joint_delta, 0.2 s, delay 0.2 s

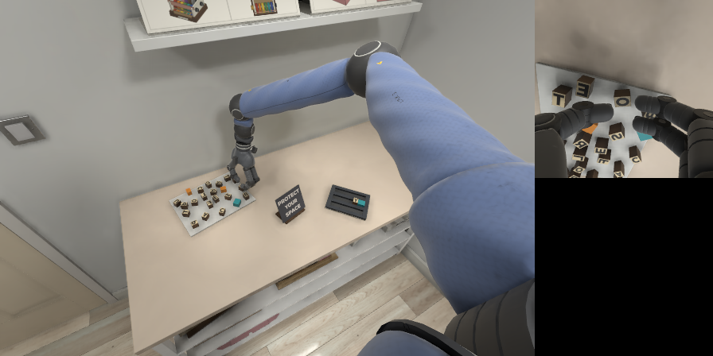R joints 92 25 -120 75 -59 19 -67, 869 -161 50, -11 15 -98, -87 -50 2, 25, tips 0 -25 159, 15 23 160, -15 22 160. Torso joints 793. Camera 136 -32 812, 67 -23 -70, -32 -95 0

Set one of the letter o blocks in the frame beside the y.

R495496500496503498501500t500501500i500500500m500500500
